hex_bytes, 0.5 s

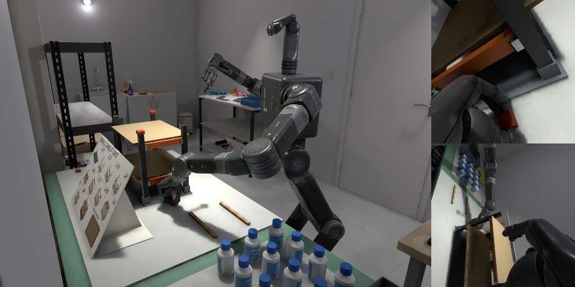R -48 189 1592, -42 84 -35, 19 -30 -93, 96, tips 15 -12 123, 23 106 124, 7 106 125, -10 40 66, -21 39 59. L -173 574 1049, -1 100 0, 74 1 -68, 21, tips 15 -28 124, 23 -64 125, 6 -65 125, -10 -41 57, -21 -38 54. Base. Camera 598, 0 30 95, 100 0 0

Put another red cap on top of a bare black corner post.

7FC7FE8048008008000008008008008008008008008008008008008008008008007CE8D560B800800800EF5800800800800800800800800800800800800800800800800800800
